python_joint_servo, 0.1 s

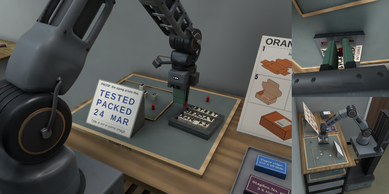R joints 9 35 98 0 48 81, 529 -78 80, -2 0 -100, 100 0 -2, 13. Torso joints 513. Base. Camera -141 -353 469, 75 45 -47, 52 -86 0
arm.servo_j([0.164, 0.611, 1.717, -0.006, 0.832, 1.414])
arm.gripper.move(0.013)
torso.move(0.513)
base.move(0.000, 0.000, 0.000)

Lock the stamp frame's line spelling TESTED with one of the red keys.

arm.servo_j([0.160, 0.677, 1.617, -0.006, 0.858, 1.496])
arm.gripper.move(0.008)
